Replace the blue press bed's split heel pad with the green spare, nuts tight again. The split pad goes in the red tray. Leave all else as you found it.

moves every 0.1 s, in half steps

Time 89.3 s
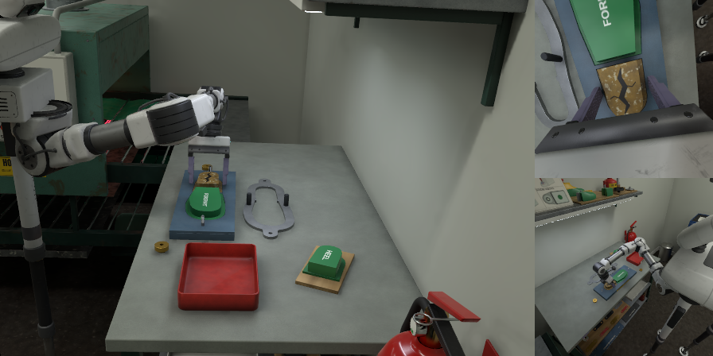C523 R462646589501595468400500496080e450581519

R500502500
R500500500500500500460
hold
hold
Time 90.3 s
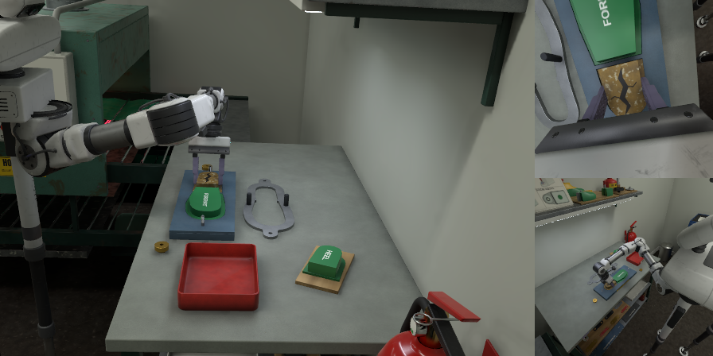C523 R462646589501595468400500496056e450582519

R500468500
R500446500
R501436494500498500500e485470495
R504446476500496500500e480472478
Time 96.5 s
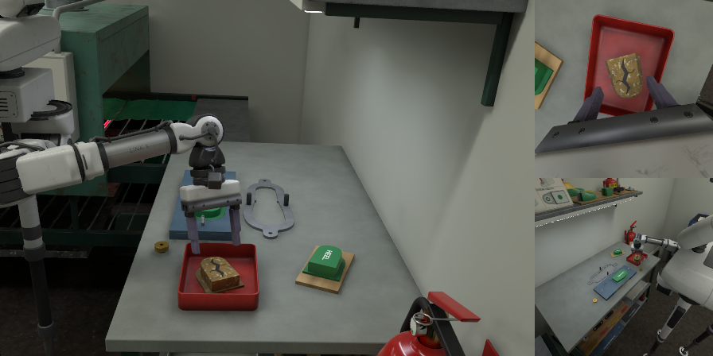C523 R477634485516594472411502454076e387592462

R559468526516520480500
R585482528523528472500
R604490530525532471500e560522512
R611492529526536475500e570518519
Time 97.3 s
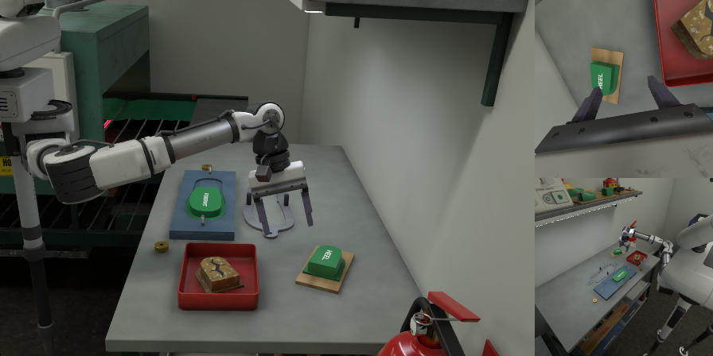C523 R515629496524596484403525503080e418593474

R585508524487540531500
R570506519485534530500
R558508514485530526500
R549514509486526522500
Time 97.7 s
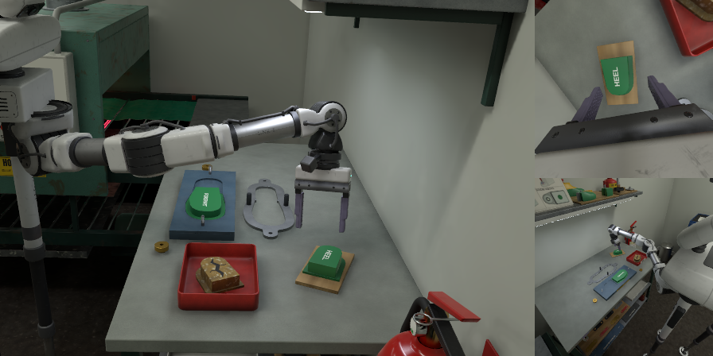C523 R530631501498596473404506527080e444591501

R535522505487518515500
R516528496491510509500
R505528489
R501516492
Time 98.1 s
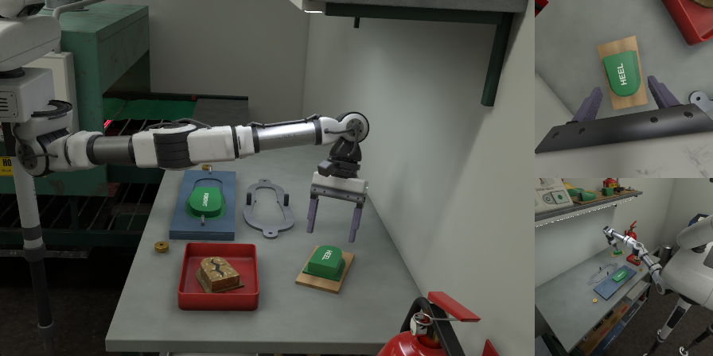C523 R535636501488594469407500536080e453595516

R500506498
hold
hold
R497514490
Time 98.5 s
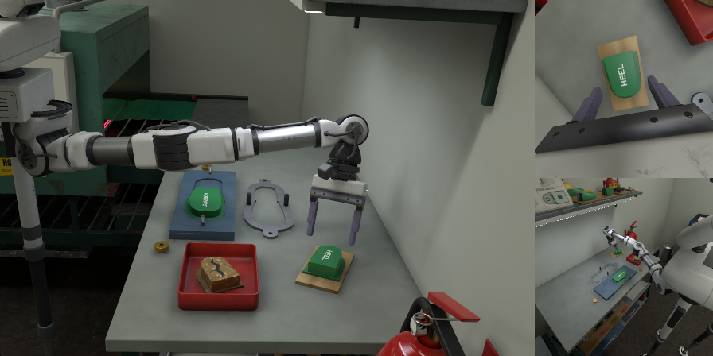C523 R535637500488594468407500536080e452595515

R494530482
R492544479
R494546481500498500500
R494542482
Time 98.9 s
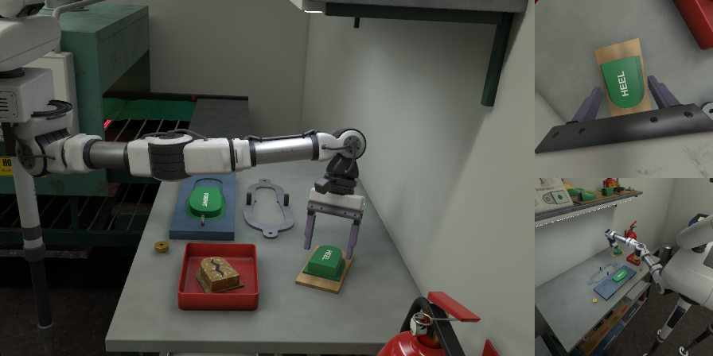C523 R533645497488594468406500535080e451599510

R495532488e496508484
R497518494
hold
hold
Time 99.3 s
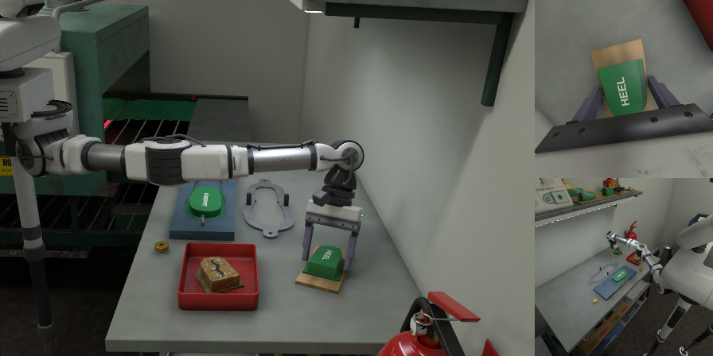C523 R533649495488594468406500535080e450600507

R500500500500500500460
hold
hold
hold
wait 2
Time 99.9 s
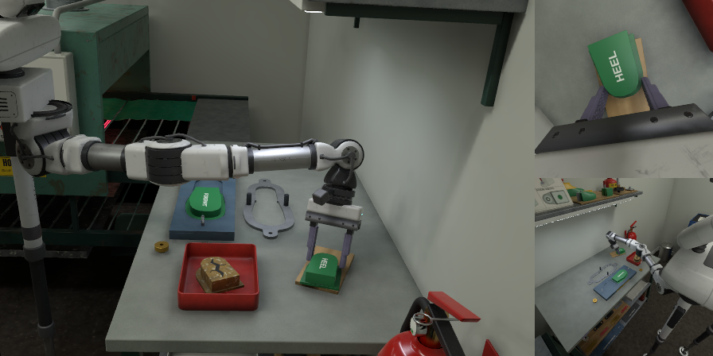C523 R533649495488594468406500535053e450600508

hold
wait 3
R500500500500500500540
hold
hold
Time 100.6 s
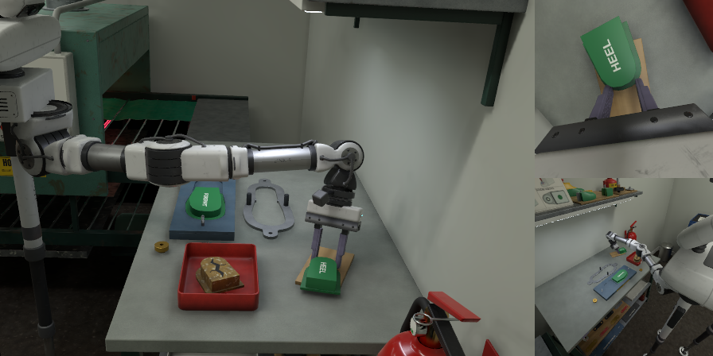C523 R533649495488594468406500535041e450600507

hold
hold
hold
hold
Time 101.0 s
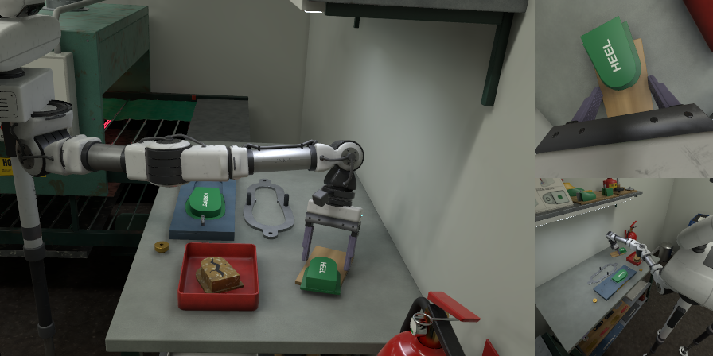C523 R533649495488594468406500535080e450600507

hold
R500498496
R496490482500494500500
R491484467500488500500
R487486455500482500500
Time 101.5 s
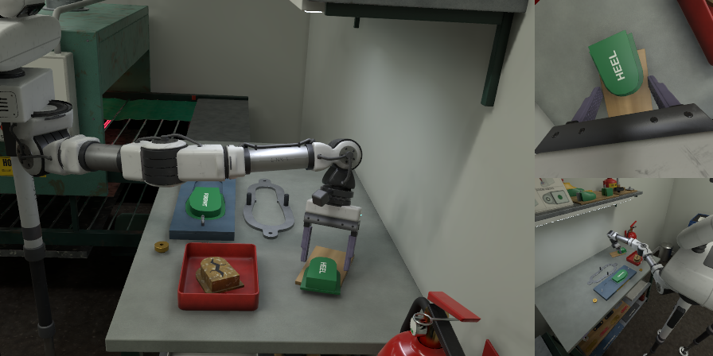C523 R532647490490594467404500529080e448599505

R487494451500480500500
R490506457500482500500
R491514467500486500500
R494512482
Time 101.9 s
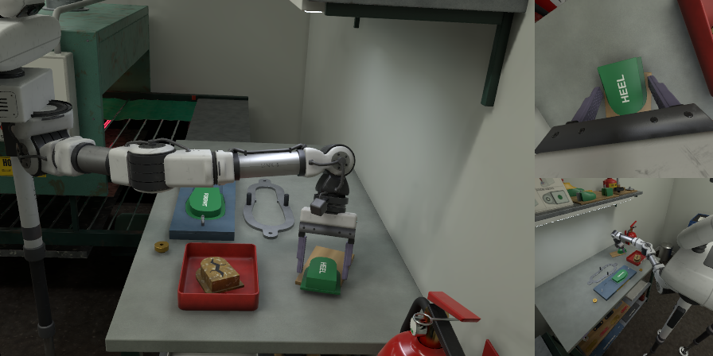C523 R529648482494594466402500518080e443599497

hold
hold
R500500500500500500460
R500500500
hold
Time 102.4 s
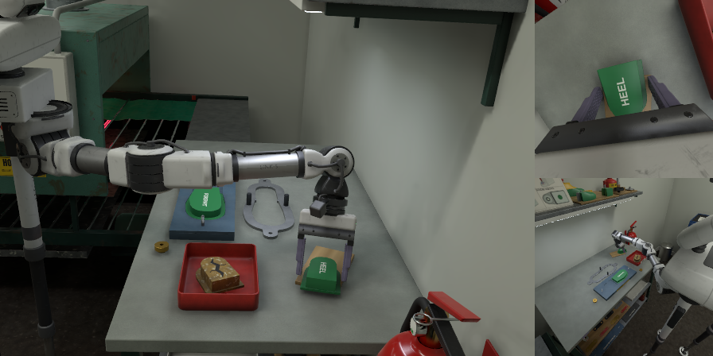C523 R529648482494594466402500518075e443599496

hold
hold
hold
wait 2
R502476500
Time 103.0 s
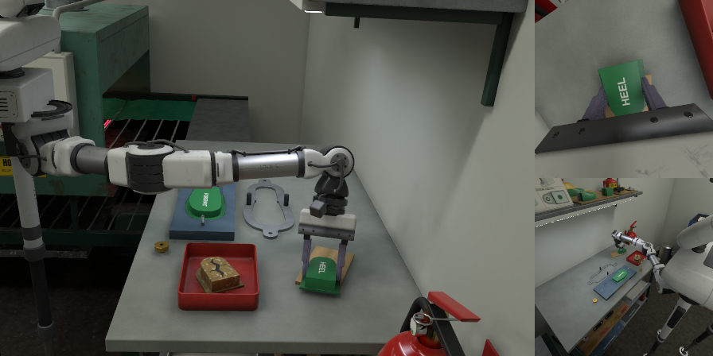C523 R529648482494594466402500518056e443599496

R500450500
R496430504e501458512
R491430513500498500500
R477446534
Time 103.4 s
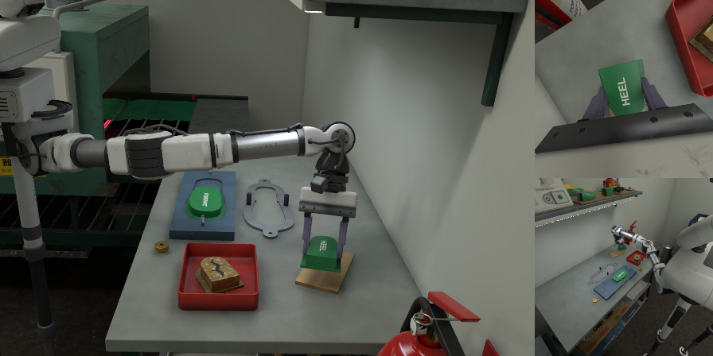C523 R528635484495594466401500517056e443593498

R462472558500496500500
R448490582500496502500
R438494599502494502500e467484467
R434498605502494502500e470466479
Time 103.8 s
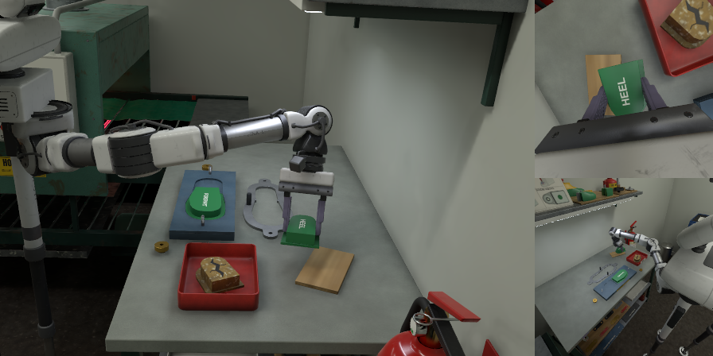C523 R517632501496594466401500513056e436589491

R432498605500494500500e475464486
R432500605500494502500e483476494
R430500608502494502500e492486499
R432500607502494502500e501490506
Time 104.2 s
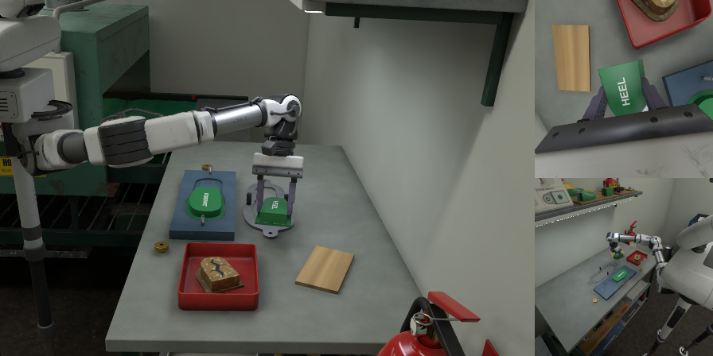C523 R504632523497594466400500509056e432584489

R432498607500494500500e507492511
R432498607500494500500e514492519
R432500607500494502500e519492524
R432500607500494502500e523492532
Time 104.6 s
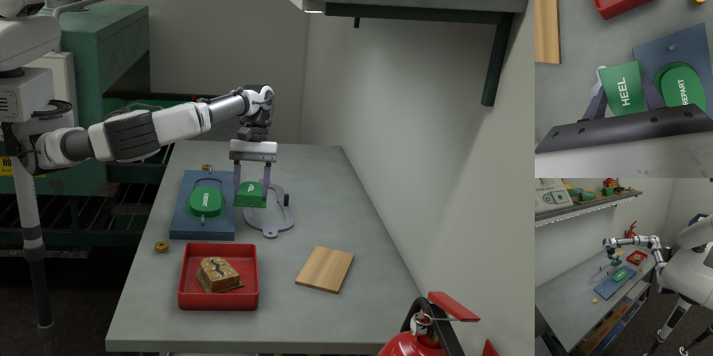C523 R490632545499594466400500504056e435582493

R434500607500494500500e526490538
R434502605500494500500e529490545
R434502607502494502500e531490551
R432502607502494502500e534492559
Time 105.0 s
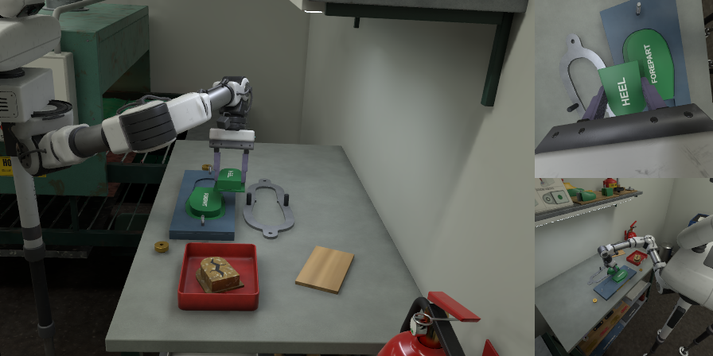C523 R476633567500594466400500500056e440580502

R434500605500494500500e535492567
R438500599500494500500e531492569
R447504588500494500500e527492566
R460518562
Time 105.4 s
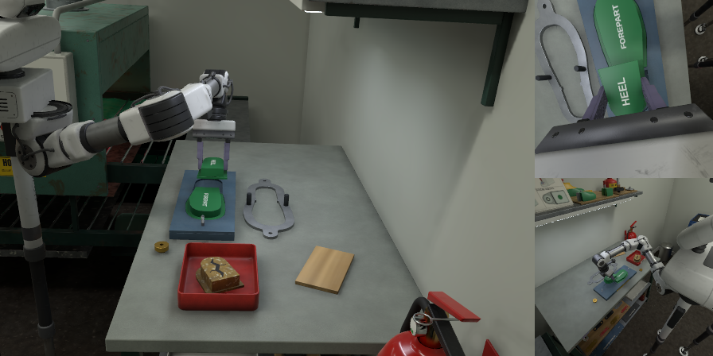C523 R464633586502594465400501495056e447578516

R476532537
R489542515
R496540504
R500526500
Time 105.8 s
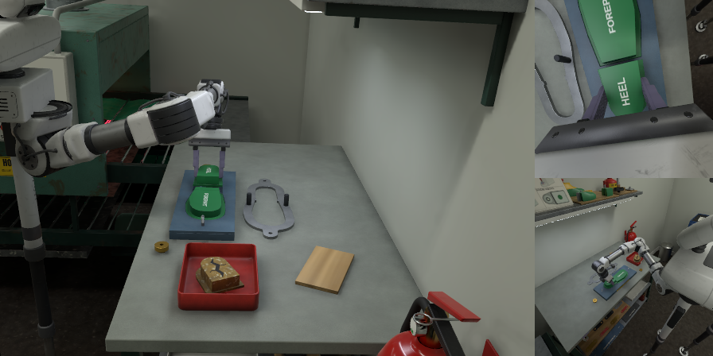C523 R462641589502594466400500495056e450581520

hold
R500500500500498500500
hold
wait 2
R502500500
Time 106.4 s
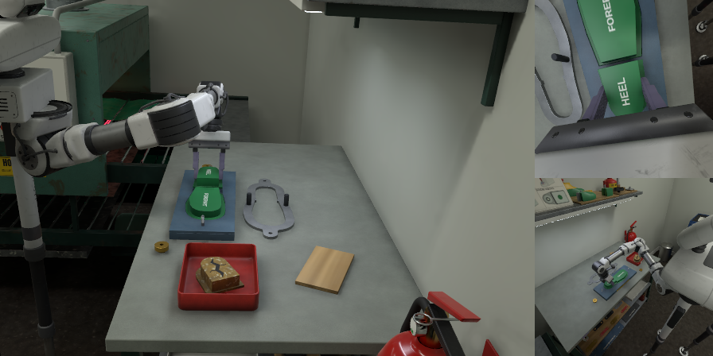C523 R462642589502594466400500494056e450582520

R502502502
R500506502
R500510500
R500512500
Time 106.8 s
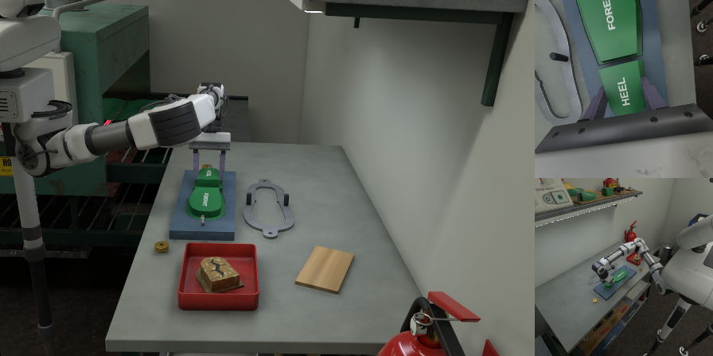C523 R462643589502594466400500494056e451583520

R500510500
R498510500e500500500
R500512500
R500514500
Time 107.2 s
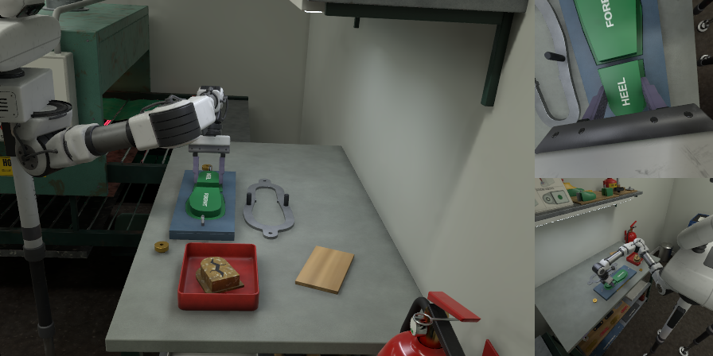C523 R462646589502594466400500495056e451583520

R500508500
R500500500
hold
hold
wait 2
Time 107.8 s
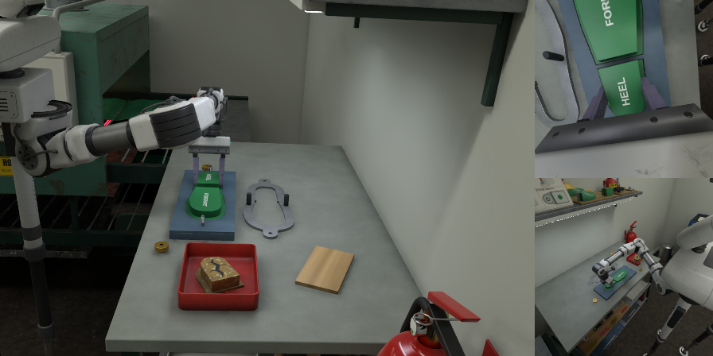C523 R462646589502594466400500495056e451584520

hold
R502500500500500500520
hold
hold
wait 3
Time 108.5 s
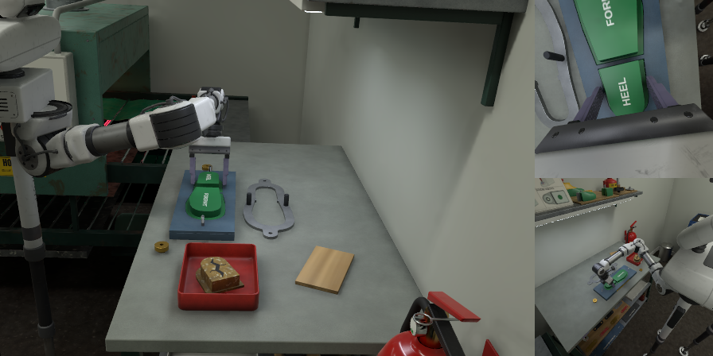C523 R462646589502594466400500495076e451584520

hold
hold
R499482506
R499462514
R502442520
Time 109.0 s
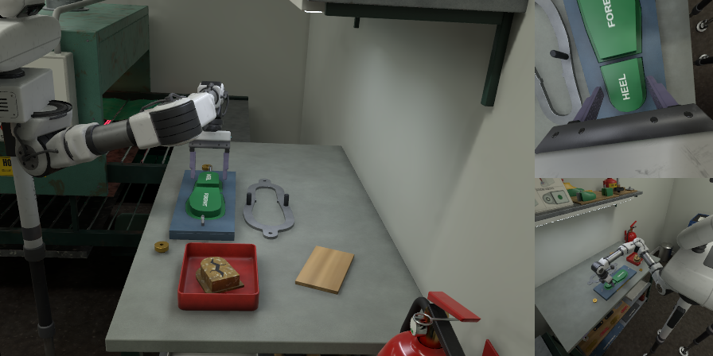C523 R462641591502594466400500494076e451582521

R506436519500502500460
R519446506502502500500e491472507
R537464486
R559482466502500502500
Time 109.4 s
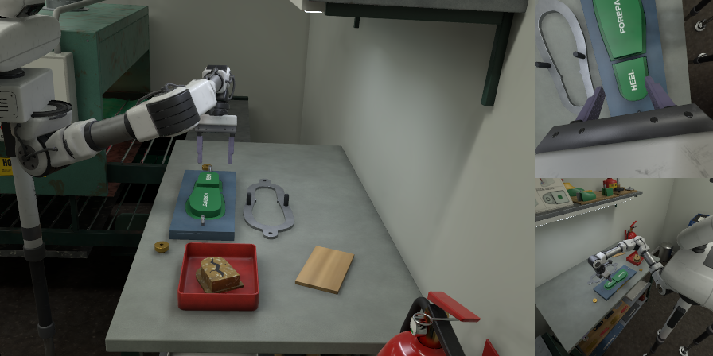C523 R467631591502594466400500495063e449578522

R575494450502500502500
R585500441504500500500e492514463
R585502441e491510467
R571512449502500500500e493512475
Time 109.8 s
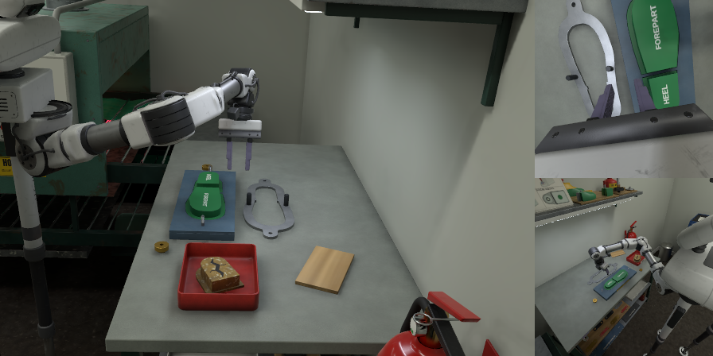C523 R484631579501595469400500495036e448580515

R552524457
R531530469
R514530480
R503520492
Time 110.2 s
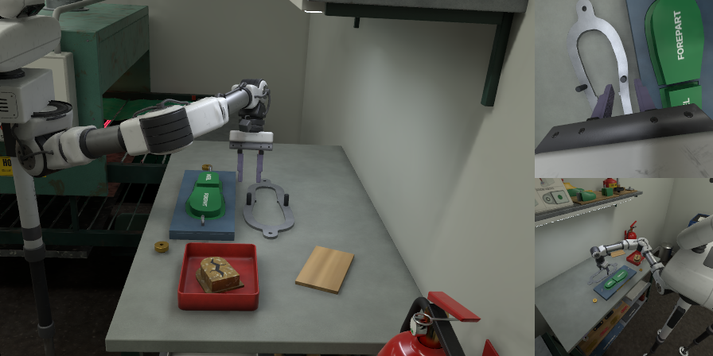C523 R490637573501595469400499495036e448584512

hold
hold
hold
R500514498
R501528492
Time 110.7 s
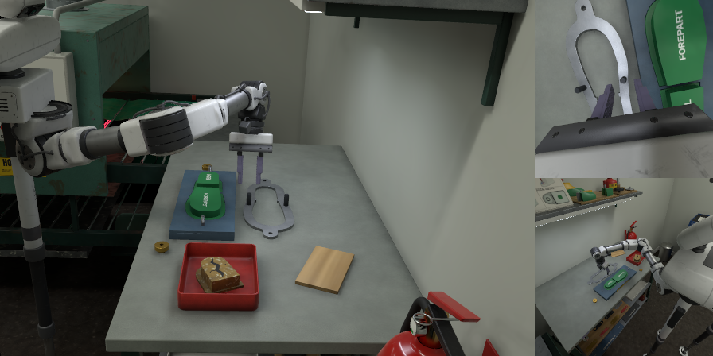C523 R490638573501595469400500495036e448585511

R501538488
R501540488e499514486
R499536490502502500500
R501528492
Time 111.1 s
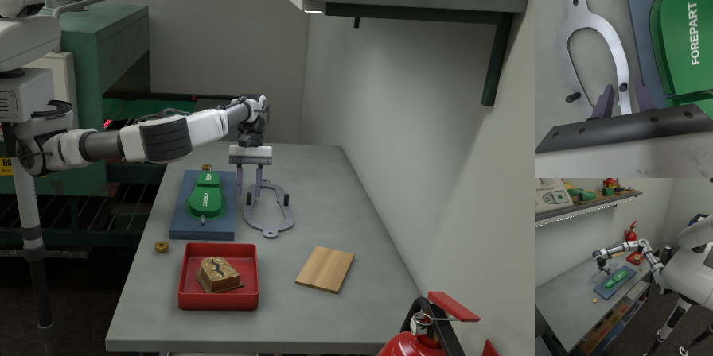C523 R490646571501595469400500496036e448588509

R499516494500500500500
hold
hold
R500498500500500500464
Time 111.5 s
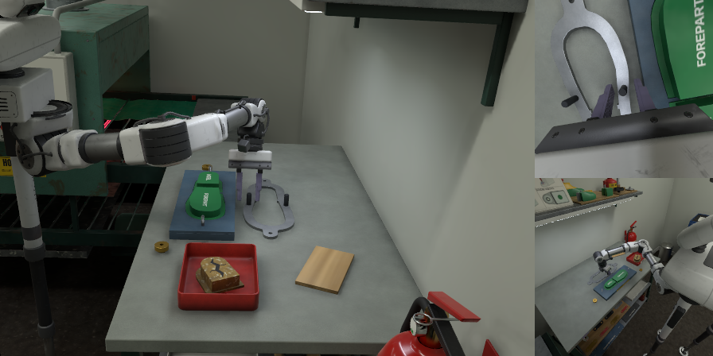C523 R490648570501595469400500496036e448589508

hold
hold
hold
hold
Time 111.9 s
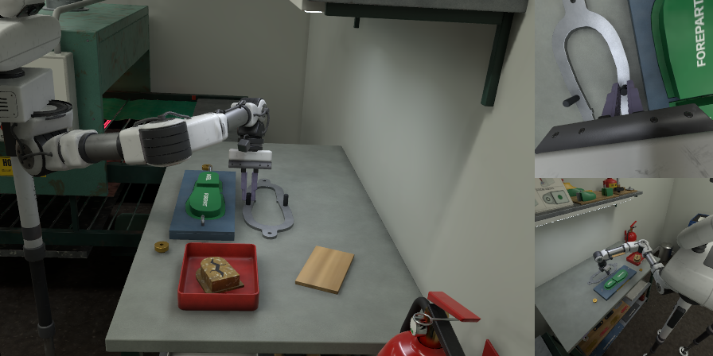C523 R490648570501595469400500496012e448589508

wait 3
R500480500
R500458500
R502436500e490464505
R500428502
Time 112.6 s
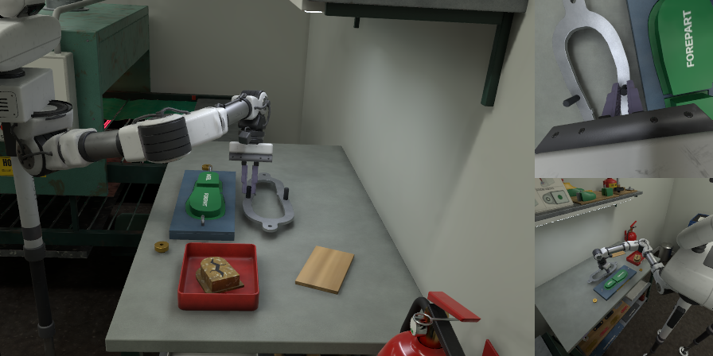C523 R490641570500595469400499496012e447586509

R492436501
R480452500
R457472496
R433488497e479486472
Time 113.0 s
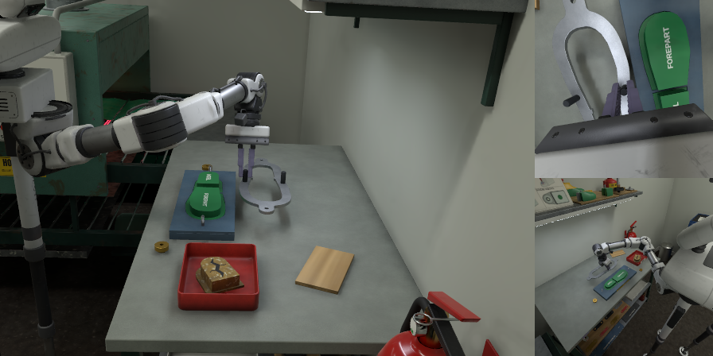C523 R486631570501595469400499496012e444581507

R413496497e475486468
R403498496e473486467
R401498496e475488468
R403498496e475486470
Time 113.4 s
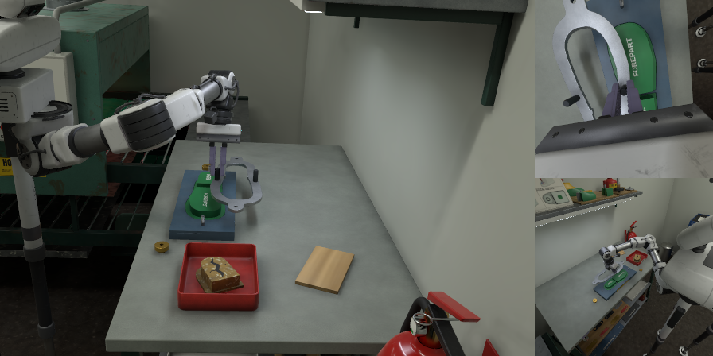C523 R467631569501595469400500496012e439579501

R411500497e480488478
R425502497e484492483
R452508499e491498491
R476516500e497504494
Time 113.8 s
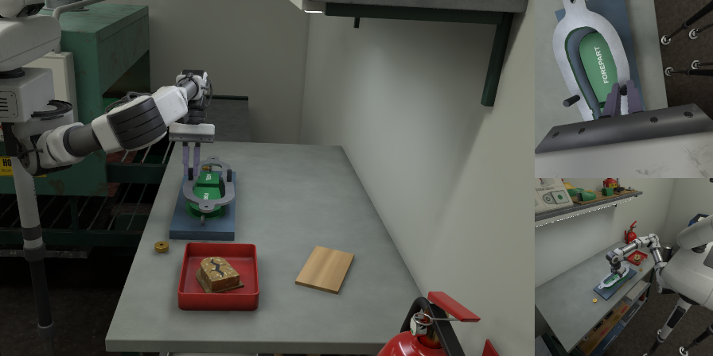C523 R452632568501595469400500496012e436577497

R492512501
R498504500
hold
hold
